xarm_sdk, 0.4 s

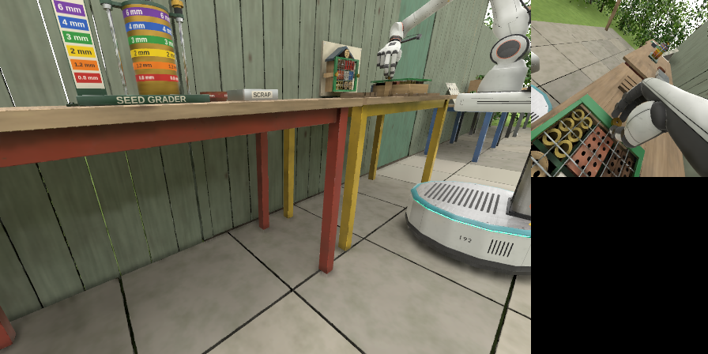R 524 97 919, -2 4 -100, -11 99 4, 18, tips 21 47 176, 34 85 178, 8 87 178, -14 57 87, -29 57 78. Base. Camera -27 1587 807, 70 -63 -33, -67 -74 -2
arm.set_servo_cartesian([523.9, 96.6, 918.7, 177.6, -0.8, -173.4])
arm.set_gripper_position(110)
arm.move_thumb(21.5, 46.7, 176.2)
arm.move_index(33.5, 84.6, 177.9)
arm.move_middle(8.3, 86.7, 177.6)
arm.move_ring(-13.6, 56.7, 87.0)
arm.move_little(-29.4, 56.5, 78.2)
base.move(0.0, 0.0, 0.0)

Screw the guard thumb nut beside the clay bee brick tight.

arm.set_servo_cartesian([522.3, 97.8, 918.9, 177.7, -0.1, -214.9])
arm.set_gripper_position(15)
arm.move_thumb(22.5, 62.7, 171.2)
arm.move_index(32.5, 76.6, 174.9)
arm.move_middle(8.3, 79.1, 174.6)
arm.move_ring(-14.1, 57.8, 81.9)
arm.move_little(-29.7, 58.1, 73.4)
